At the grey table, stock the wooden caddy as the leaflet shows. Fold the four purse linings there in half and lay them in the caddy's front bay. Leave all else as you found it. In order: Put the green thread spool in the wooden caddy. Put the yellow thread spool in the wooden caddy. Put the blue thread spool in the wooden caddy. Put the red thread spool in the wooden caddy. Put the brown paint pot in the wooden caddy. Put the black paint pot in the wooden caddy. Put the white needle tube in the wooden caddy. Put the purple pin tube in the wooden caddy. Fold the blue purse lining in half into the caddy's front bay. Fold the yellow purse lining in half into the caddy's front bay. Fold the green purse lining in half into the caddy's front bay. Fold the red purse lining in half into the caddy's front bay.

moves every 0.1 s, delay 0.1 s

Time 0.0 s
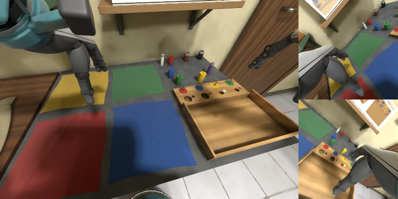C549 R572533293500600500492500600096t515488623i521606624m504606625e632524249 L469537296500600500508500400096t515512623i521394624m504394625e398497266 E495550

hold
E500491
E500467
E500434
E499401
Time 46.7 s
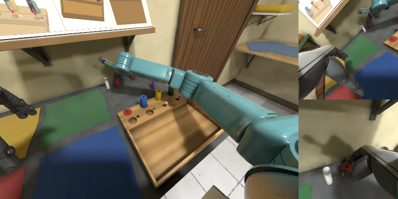C542 R452576378444582513523500597022t515528624i521564625m504565625e542550324 L441540272500600500553500415096t515512623i521394624m504394625e392500212 E468542

R501493497
R504490494501499500500
R506490491500497500500
R510491485500492500500
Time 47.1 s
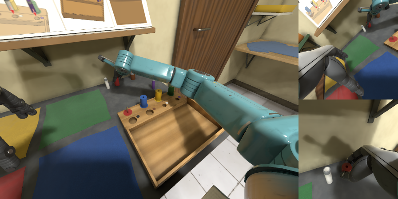C542 R453573377444582513522499598022t515528624i521564625m504565625e544549325 L441540272500600500553500415096t515512623i521394624m504394625e392500212 E468542

R513492480500487499500
R515493476500483499500
R515493475500481500500e534497502
R514493476500481500500
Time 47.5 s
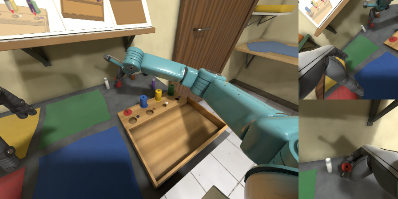C542 R459570367443582502503499600022t515528624i521564625m504565625e554549326 L441540272500600500553500415096t515512623i521394624m504394625e392500212 E468542

R513493479499483500500
R511491481499484500500
R509492482499484500500
R508491483500484500500t500512497
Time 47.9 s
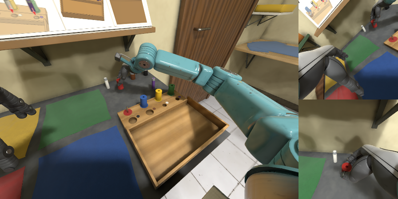C542 R464566358444582488478499598022t515528624i521564625m504565625e565547325 L441539271500600500553500415096t515512623i521394624m504394625e392500212 E468542

R507491483500484500500
R506490483500484500500
R505490484499485500500
R505491484499485500500
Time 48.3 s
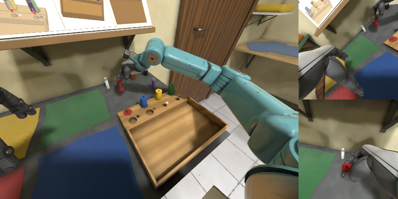C542 R467563351448582477459499591022t515528624i521564625m504565625e571546325 L441539271500600500553500415096t515512623i521394624m504394625e392500212 E468542

R505492484500485500500
R504492484500484500500
R504493484500484500500
R504494484500485500500e502496500
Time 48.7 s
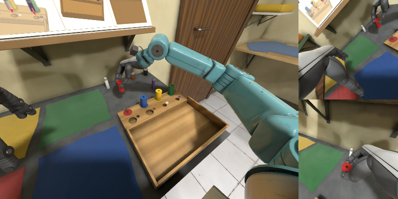C542 R469559343455582465438499578022t515528624i521564625m504565625e573545324 L441539271500600500553500415096t515512623i521394624m504394625e392500212 E468542

R505496484500485500500
R505497484500484499500
R505499483499484499500
R505500482500482499500
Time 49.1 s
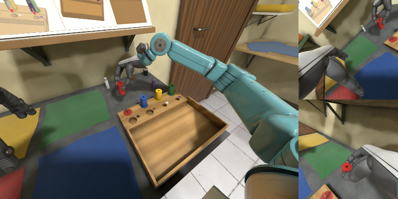C542 R471557336465582456422500562022t515528624i521564625m504565625e574545324 L441539271500600500553500415096t515512623i521394624m504394625e392500212 E468542

R505500482500481500500
R505500482500481500500
R505501482501481499500
R505500483501483499500
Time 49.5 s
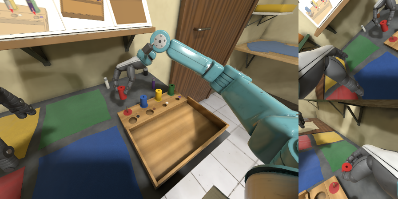C542 R474558328478583448408500539022t515528624i521564625m504565625e572546324 L441539271500600500553500415096t515512623i521394624m504394625e392500212 E468542

R505500484500487499500
R505502486500492499500
R506504488500496499500
R505505491
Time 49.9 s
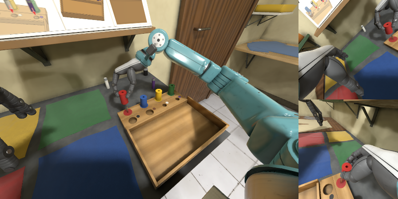C542 R476558322487583446403501524022t515528624i521564625m504565625e570547325 L441539271500600500553500415096t515512623i521394624m504394625e392500212 E468542

R504505494
hold
hold
Rt499512497i500492498
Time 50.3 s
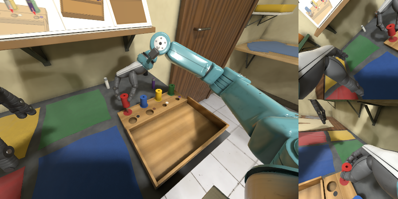C542 R478560319488583446403501523022t515528624i521564625m504565625e572548324 L441539271500600500553500415096t515512623i521394624m504394625e392500212 E468542

hold
hold
R500502500499500500500
R501503499
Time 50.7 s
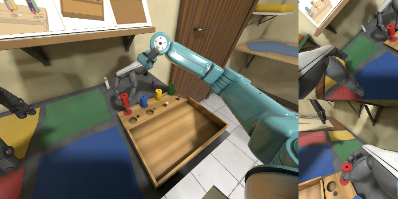C542 R478560319488583446403501523022t514528624i521564625m504566625e572548324 L441539271500600500553500415096t515512623i521394624m504394625e392500212 E468542

R501506499499500501500
R500507500
R500510500
R500511500e503501499
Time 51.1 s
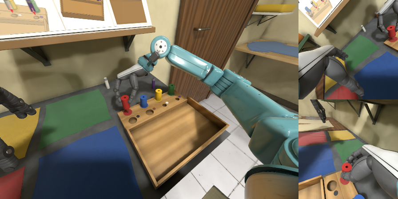C542 R478562319487582445403501523022t514528624i521564625m504566625e572549324 L441539271500600500553500415096t515512623i521394624m504394625e392500212 E468542

R500513500
R500513500
R500513500
R500510500
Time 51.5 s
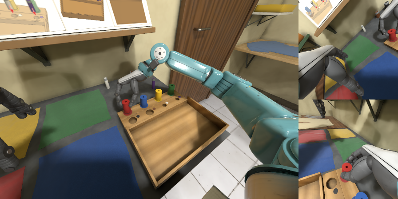C542 R478568319488582445403501523022t514528624i521564625m504566625e574551323 L441539272500600500553500415096t515512623i521394624m504394625e392500212 E468542

R500506500t501512497
hold
hold
hold
Rt501506499i500496499m500498500
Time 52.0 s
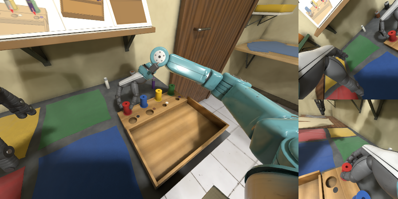C542 R478570319488582445403501523022t514528624i521564625m504566625e574552323 L441539271500600500553500415096t515512623i521394624m504394625e392500212 E468542

Rt499500500i500499500m500499500
Rt500499500i500501500m500501500
Rt500499500i500502500m500502500
Rt500499500i500502500m500503500
Rt500498500i500503500m500503500
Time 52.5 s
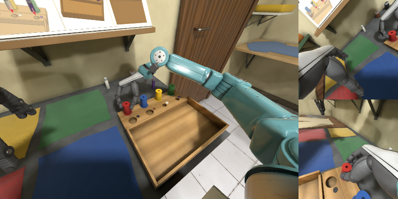C542 R478570319488582445403501523026t514526625i521566626m504567625e574552323 L441539271500600500553500415096t515512623i521394624m504394625e392500212 E468542

Rt500492500i500509500m500508500
Rt501487500i500514500m500513500
Rm500510500
hold
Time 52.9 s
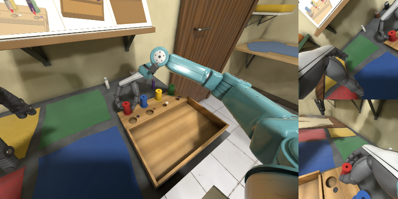C542 R478570319488582445403501523047t515516625i521577626m504578625e574552323 L441539271500600500553500415096t515512623i521394624m504394625e392500212 E468542

hold
hold
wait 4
R500490500
R500481500
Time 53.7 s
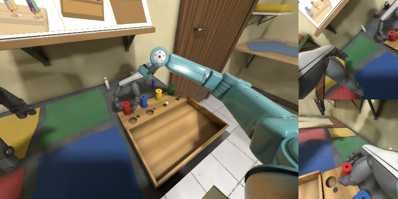C542 R478570319488582445403501523054t515512625i521581626m504581625e574552323 L441539271500600500553500415096t515512623i521394624m504394625e392500212 E468542

R500477500
R500480501501500500500
R499485504504499499500
R498491507508498498500
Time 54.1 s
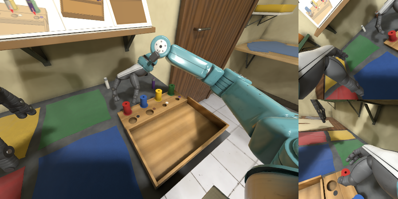C542 R478561319488583446403500523054t515512625i521581626m504581625e573549324 L441539272500600500553500415096t515512623i521394624m504394625e392500212 E468542

R497494511513496497500
R496496514517495497500
R496496515518496497500
R496497516518496498500
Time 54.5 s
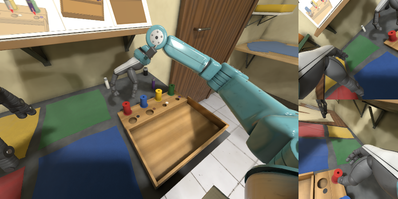C542 R477559325494593463402500517054t515512625i521581626m504581625e568545325 L441539271500600500553500415096t515512623i521394624m504394625e392500212 E468542

R497499515517496498500
R497501514516497498500
R497502513516497499500
R497503513517497499500
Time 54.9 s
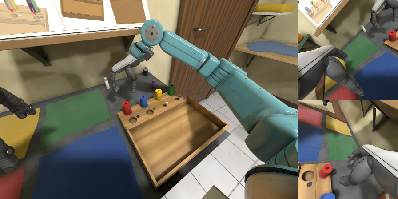C542 R476559332498599486401500513054t515512625i521581626m504581625e565541326 L441539271500600500553500415096t515512623i521394624m504394625e392500212 E468542

R497504513517497499500e500494500
R497505513517497498500
R498507514517497498500
R497508514516497499500
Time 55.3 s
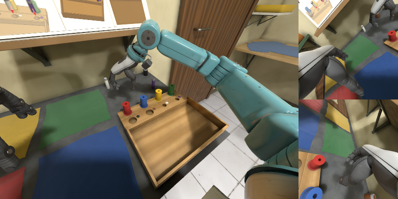C542 R475561339501599510400500508054t515512625i521581626m504581625e565539326 L441540272500600500553500415096t515512623i521394624m504394625e392500212 E468542

R497509515515497499500
R498509517515497499500
R498509519514497499500
R498509521512497500500
